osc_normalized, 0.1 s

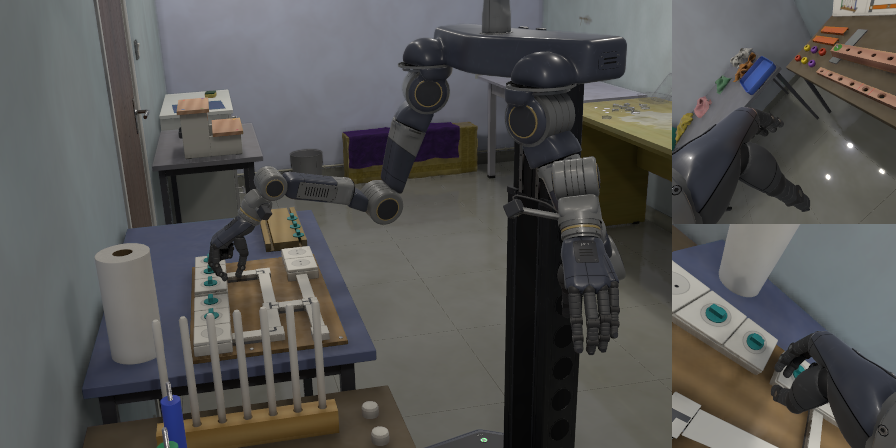R 585 -280 85, 0 0 -100, 97 -23 0, 17, tips 15 31 124, 23 63 125, 6 63 126, -10 41 65, -22 40 58. L 268 538 216, 0 0 -100, -50 -87 0, 96, tips 15 12 123, 21 -106 124, 4 -106 125, -13 -107 122, -28 -104 102. Base. Camera 1021 1361 772, -38 -87 -33, -91 42 -6

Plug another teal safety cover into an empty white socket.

[-0.089, -0.122, -0.001, 0.000, 0.000, 0.000, 0.63, 0.000, 0.000, 0.000, 0.000, 0.000, 0.000, 0.000, 0.000, 0.000, 0.000, 0.000, 0.000, 0.000, -0.001, 0.007, 0.000, 0.000, 0.000, 0.000, 0.000, 0.000, -1.00, 0.000, 0.000, 0.000, 0.000, 0.000, 0.000, 0.000, 0.000, 0.000, 0.000, 0.000, 0.000, 0.000, 0.000, 0.000, 0.000, 0.000, 0.000]
